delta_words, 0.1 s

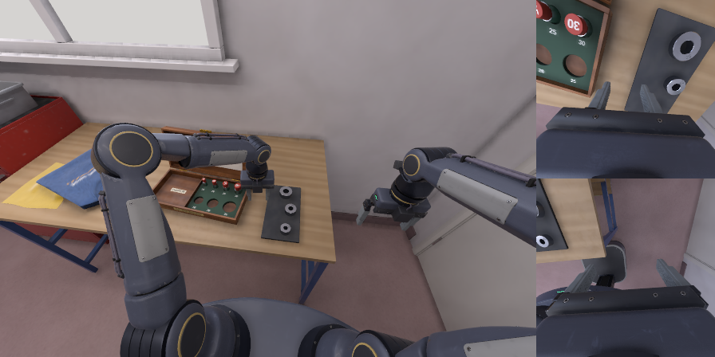R 320 489 284, 0 100 0, 99 0 -14, 110. L -36 585 451, 0 100 0, 100 0 3, 54. Base. Head 8 47. Camera 1480, 0 73 68, 100 0 0

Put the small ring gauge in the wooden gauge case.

R right 0 tipaway 0 L right 39 near 37 ccw 7 B500500500
